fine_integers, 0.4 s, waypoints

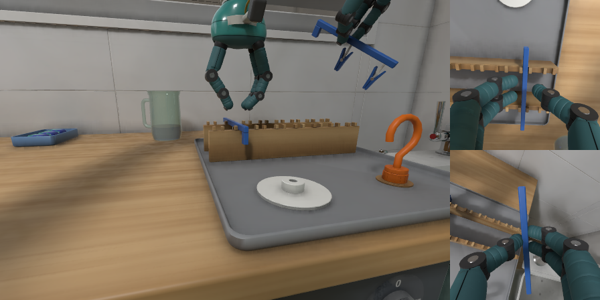R 596 -218 1113, 69 4 -72, 45 -80 40, 3, tips 0 -10 145, 12 10 147, -12 10 146. L 565 -23 998, 0 0 -100, -21 98 0, 18, tips 0 18 146, 12 -17 146, -12 -17 147. Base. Head 0 14. Camera 195 0 1003, 97 0 -25, 0 -100 0
59629,-21761,111331,25907,8814,10647,314,0,-1006,14534,1151,1002,14682,-1152,1035,14644,56464,-2324,99824,3314,-31210,29,1778,0,1775,14564,1151,-1694,14625,-1152,-1734,14707,0,0,0,-6,2498

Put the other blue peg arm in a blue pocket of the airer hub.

59596,-21762,111368,25904,8815,10644,0,0,126,14020,1151,60,14321,-1152,228,14338,57719,-1982,96156,3315,-31219,-107,1782,0,1782,14561,1151,-1750,14622,-1151,-1743,14703,-2,7,0,-2,2496
